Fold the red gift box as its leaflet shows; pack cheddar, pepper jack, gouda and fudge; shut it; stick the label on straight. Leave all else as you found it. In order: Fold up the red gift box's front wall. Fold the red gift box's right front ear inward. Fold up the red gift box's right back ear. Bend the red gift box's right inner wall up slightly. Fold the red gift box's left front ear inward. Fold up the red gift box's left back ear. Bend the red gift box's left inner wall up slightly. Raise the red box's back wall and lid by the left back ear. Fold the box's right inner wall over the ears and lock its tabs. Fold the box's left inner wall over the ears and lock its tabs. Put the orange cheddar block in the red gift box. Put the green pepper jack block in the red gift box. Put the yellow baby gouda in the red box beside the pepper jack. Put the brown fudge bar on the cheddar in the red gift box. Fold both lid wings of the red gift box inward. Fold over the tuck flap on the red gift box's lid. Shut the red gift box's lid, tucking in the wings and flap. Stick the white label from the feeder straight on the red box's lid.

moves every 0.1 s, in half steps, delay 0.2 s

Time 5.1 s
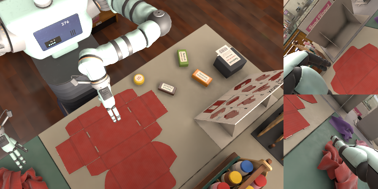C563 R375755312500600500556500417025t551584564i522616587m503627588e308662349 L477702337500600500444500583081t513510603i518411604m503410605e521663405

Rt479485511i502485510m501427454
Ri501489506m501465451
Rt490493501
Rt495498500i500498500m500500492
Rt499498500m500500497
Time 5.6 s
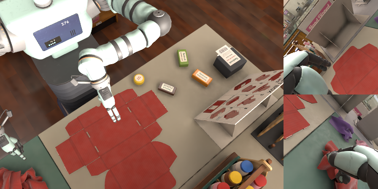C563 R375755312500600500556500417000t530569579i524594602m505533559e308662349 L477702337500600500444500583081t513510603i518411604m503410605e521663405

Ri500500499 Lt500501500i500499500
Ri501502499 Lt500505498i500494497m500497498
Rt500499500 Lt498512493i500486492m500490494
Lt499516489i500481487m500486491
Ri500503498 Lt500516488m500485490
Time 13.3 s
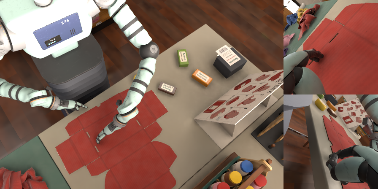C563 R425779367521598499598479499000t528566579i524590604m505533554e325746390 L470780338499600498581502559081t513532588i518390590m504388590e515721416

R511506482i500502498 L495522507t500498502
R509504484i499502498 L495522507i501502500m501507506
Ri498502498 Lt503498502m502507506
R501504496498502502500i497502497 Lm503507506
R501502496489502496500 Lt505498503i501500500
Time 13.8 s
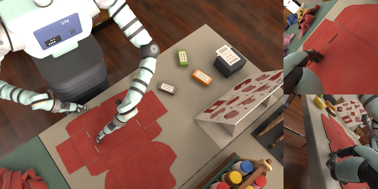C563 R427780365523597500597477500000t528566579i526592603m505533554e327746387 L470780338499600498581502559081t510531588i517390590m501388590e515721417

R501500496480502490500i496502496 Lm504508506
R501500496475502486500 Lt506498503i500499500m505508506
R501498494475502484500i496501498 Lt507498503i500499500
R501496494475502484500i495502498 Lm506509506
R501496494476502482500 Lt507498503m506509505
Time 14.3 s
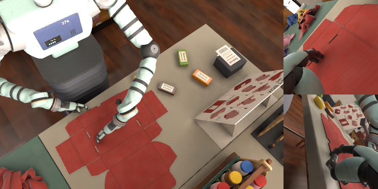C563 R428780364530595488596471503000t528566579i527592600m505533554e325746392 L470779338498600498581502559081t510531588i518391590m501388590e516721417

R501498496476502482500i497500501 Lt507498503
R502496498475500484500i501500502 Lt507498503m506509505
R502492498477500484500i502498503 L496522509t507498503m506510506
R501490496479500484500i502497503
R503484493486500490500 Lt507497503
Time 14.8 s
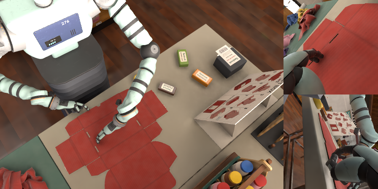C563 R429780363544583466590458511000t528566579i522593599m505533554e321743397 L470780338498600498581502559081t512532588i518390590m502388590e516721417

R505480493493500495500i500500501 Lt508497503
R506476491 L497522507
R508472486 L499522504m506511506
R511472484502500502500 L499522504m506511506
R513472481503500504500e519512492 L499522504
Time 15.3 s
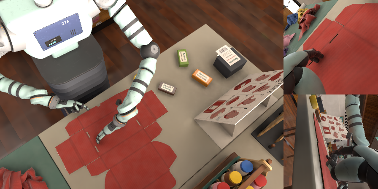C563 R430775360550575457586452516000t528566579i524592602m505533554e320742397 L470780338498600498581502559081t513532588i518390590m503388590e515721417

R513472471507498507500e520512474 L499522504
R511474463512494512500e518508442 L499522504t505496504m504511507
R512480457515490515500e519502415 Lt504496504
R513484451518488519500e519494395 Lm502512507
R512488447518486521500e521480382 Lt503496504
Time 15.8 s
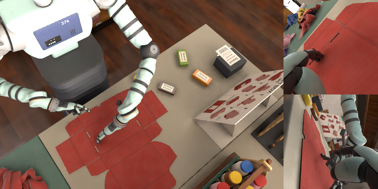C563 R433768354547580463588456516000t528566579i524592602m505533554e324745389 L470780337498600498581502559081t515532588i518390590m506388590e515721416

R514492446520484521500e524468379 Lt502496504
R515500448520482521500e528460387 Lm501512507
R515504450520482519500e532458398 Lt501495505
R515510452519482517500e535462416 Lm500512507
R514514457517482515500 Lt501495505
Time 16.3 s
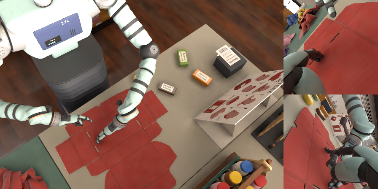C563 R437767341534593484593470522000t528566579i524592602m505533554e331739359 L470779337498600498581503559081t515532588i518390590m506389590e515721416

R510512468517482513500 Lt501495505
R508508478514482512500 Lt500495505m500513507
R504500487510480508500 Lm499513507
R495492495505478503500
R480484504502478502500 Lt500494505
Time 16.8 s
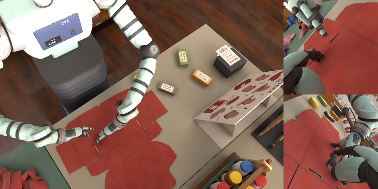C563 R440770331522598504591478534000t528566579i524592602m505533554e341731341 L470779337498600498581502559081t514532588i518390590m505389590e515721416

R464478513502480502500 Lt499494505
R451484521500484500500 Lm499513507
R442494525500488500500
R430502517
R422508507
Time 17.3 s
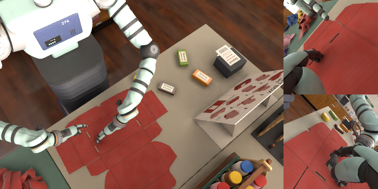C563 R432767333519598510584479551000t528566579i524592602m505533554e338726339 L470779337498600498581503559081t514532588i518390590m504389590e515721416

R426510494 Lt499494506
R437508488
R464504491
R489502496 Lm499514508
hold
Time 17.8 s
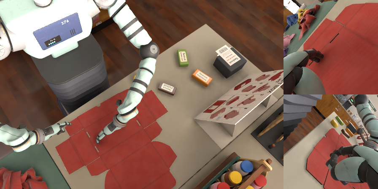C563 R413768335519598510582479553000t528566579i524592602m505533554e322720345 L470779337498600498581502559081t513532588i518390590m504389590e515721416

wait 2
Lt499493505
hold
R501500496
hold
L502524502504500497500
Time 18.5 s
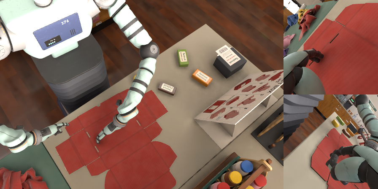C563 R411769334518598510582479553000t528566579i524592602m505533554e321720346 L470779338498600498581503559081t513532588i518390590m504389591e515721416

Lt499493506
L501522504t499493506
R501488514500508500500
R502466542500524502500 Lm499515507
R506468564502534502500e460490534
R513490571502536500500e470512544
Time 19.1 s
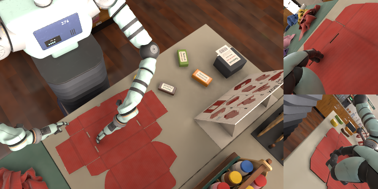C563 R411767336518598509585479548000t528566579i524592602m505533554e320719346 L470779337498600498581503559081t513532588i518390590m504389591e515721417

R522512573500536498500e484536554
R530526574500536498500e499562569 Lt499493506
R539532568502534500500e518584586
R546534562500532500500
R545528553498526500500
